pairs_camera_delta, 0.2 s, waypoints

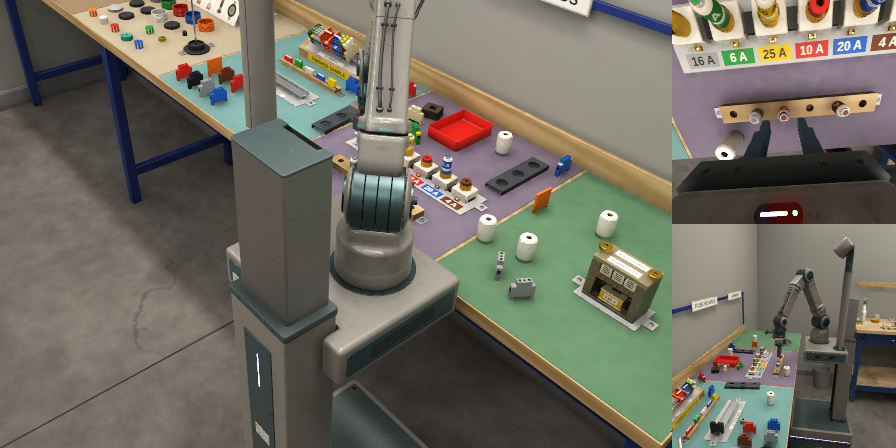R 79 -167 1634, -3 78 62, 64 49 -59, 38. Base. Camera 968, 3 -79 -62

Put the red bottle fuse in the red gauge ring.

position x=+0 y=+14 z=+11 rotation rx=-0.1 ry=+0.1 rz=+0.3 | base forward=+0 left=+0 turn_left=+0.0
